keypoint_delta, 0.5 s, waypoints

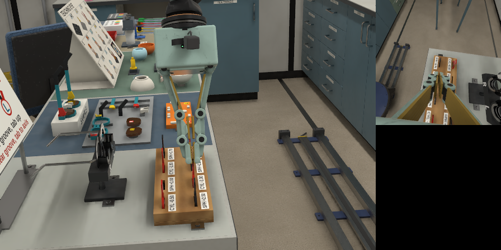R -13 420 881, 2 91 -42, -100 0 -4, 1. Camera 512, -2 38 92, 100 5 0

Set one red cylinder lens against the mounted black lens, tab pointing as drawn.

R487411461494517551503517551
